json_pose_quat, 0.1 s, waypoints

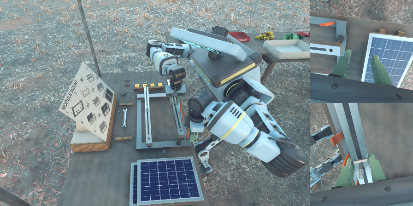R 340 26 943, 0 1 -100, 99 -16 0, 30. L 364 331 1023, 1 0 -100, 26 97 0, 42. Base. Camera 625 728 1643, -16 -71 -69, -97 23 0
{"right": {"position": [0.340, 0.026, 0.943], "rotation": [0.002, -0.762, -0.648, -0.003], "gripper": 0.030}, "left": {"position": [0.364, 0.331, 1.023], "rotation": [0.003, 0.132, 0.991, -0.001], "gripper": 0.042}, "base": [0.000, 0.000, 0.000]}

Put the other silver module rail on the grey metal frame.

{"right": {"position": [0.339, 0.026, 0.908], "gripper": 0.000}, "left": {"position": [0.364, 0.330, 1.023]}}
